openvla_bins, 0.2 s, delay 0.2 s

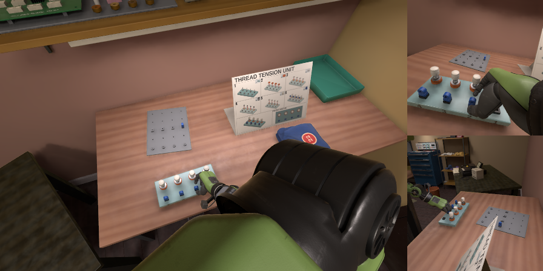R -27 217 788, -43 51 75, -18 -86 48, 14, tips 15 26 124, 16 67 125, 7 44 71, -10 40 65. Base. Head -40 57. Camera 836, 0 -54 -84

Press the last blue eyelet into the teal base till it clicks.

130 122 119 128 128 126 38 128 128 128 128 128 128 128 128 129 128 128 128 128 128 128 128 128
